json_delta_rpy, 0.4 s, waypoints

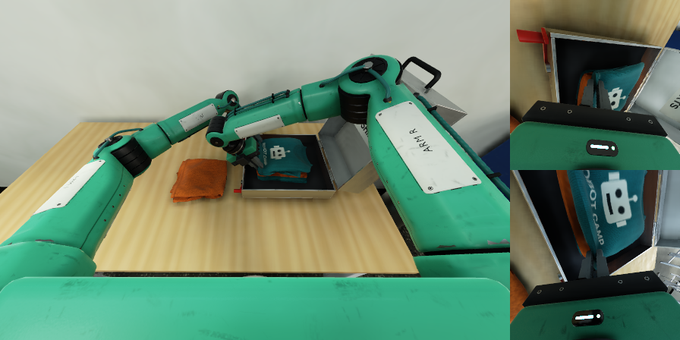R 560 -12 89, 7 -57 -82, -3 -82 57, 7. L 713 -13 85, -7 -57 -82, -1 -82 58, 7. Base. Head 0 50. Camera 134 1 578, 64 0 -77, 0 -100 0

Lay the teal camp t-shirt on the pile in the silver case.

{"right": {"position": {"x": -1.7, "y": 10.0, "z": 0.1}, "rotation": {"roll": -0.1, "pitch": 0.1, "yaw": -1.4}, "grip": 0.04}, "left": {"position": {"x": -1.3, "y": 6.8, "z": 0.6}, "rotation": {"roll": -0.1, "pitch": 0.1, "yaw": -1.3}, "grip": 0.03}, "base": {"forward": 0.0, "left": -0.6, "turn_left": 0.0}}
